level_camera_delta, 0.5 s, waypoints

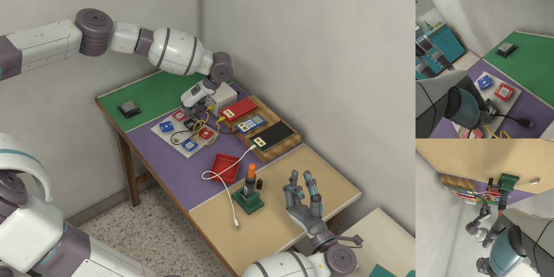R 274 981 755, -11 -69 71, -58 63 52, 12, tips 21 35 153, 23 81 155, 9 55 93. L -35 1168 1205, 12 99 12, 93 -15 34, 0, tips 21 -49 154, 25 -67 156, 9 -56 79. Base. Camera 1234, 1 74 68, 100 -1 0

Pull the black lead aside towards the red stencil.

R500500500500500500501t500500500i500501500m500500500 L472486515500499499500t501479492i503519493m500500500 B500500500
